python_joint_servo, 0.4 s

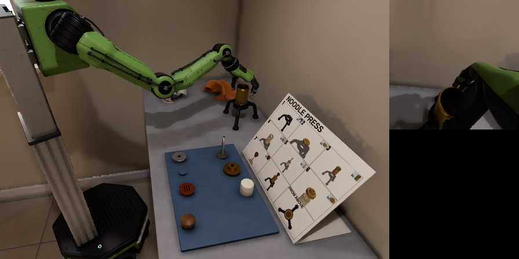R joints 45 19 68 -77 44, 701 -355 171, 18 17 -97, 67 -74 0, 72, tips 14 3 124, 21 90 125, 4 90 125, -12 90 121. Torso joints 774. Base. Camera -129 -1072 701, 49 65 -58, 80 -60 0
arm.servo_j([0.777, 0.323, 1.195, -1.348, 0.768])
arm.gripper.move(0.072)
arm.move_thumb(0.014, 0.003, 0.124)
arm.move_index(0.021, 0.090, 0.125)
arm.move_middle(0.004, 0.090, 0.125)
arm.move_ring(-0.012, 0.090, 0.121)
torso.move(0.774)
base.move(0.000, 0.000, 0.000)

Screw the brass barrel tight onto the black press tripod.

arm.servo_j([0.794, 0.313, 1.172, -1.346, 0.594])
arm.gripper.move(0.071)
arm.move_thumb(0.015, 0.004, 0.124)
arm.move_index(0.021, 0.090, 0.126)
